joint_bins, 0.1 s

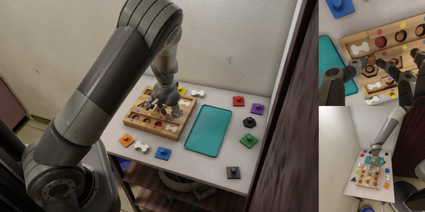R joints -6 46 38 114 -53 38 -53, 436 316 87, -3 7 -100, -42 90 8, 18, tips 0 -22 175, 30 94 176, 0 19 177, -30 95 177. Torso joints 883. Base. Camera 234 -392 914, 16 67 -72, 93 -36 -12

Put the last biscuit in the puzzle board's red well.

125 129 127 131 125 123 129 5 128 128 128 128 128 128 128 127 128 128 128 128 128 128 128 128
